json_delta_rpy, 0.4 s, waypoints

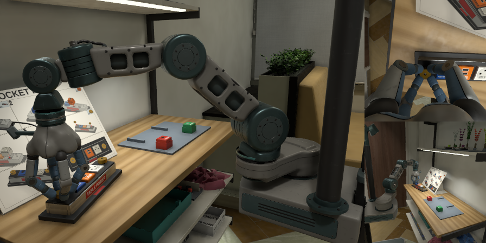R 436 521 65, 0 0 -100, -33 -94 0, 21, tips 0 -20 155, 20 0 156, 0 20 156, -20 0 157. Base. Camera -159 871 392, 56 -78 -26, -82 -58 -2

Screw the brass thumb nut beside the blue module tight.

{"arm": {"position": {"x": 0.3, "y": -0.2, "z": 8.9}, "rotation": {"roll": 0.0, "pitch": 0.0, "yaw": 24.5}, "grip": 0.17, "thumb": {"thumb_x": 0.0, "thumb_y": -3.0, "thumb_z": 0.0}, "index": {"index_x": 4.6, "index_y": 0.0, "index_z": 0.0}, "middle": {"middle_x": 0.0, "middle_y": 4.2, "middle_z": 0.2}, "ring": {"ring_x": -4.3, "ring_y": 0.0, "ring_z": 0.2}}, "base": {"forward": 0.2, "left": 0.0, "turn_left": 0.0}}
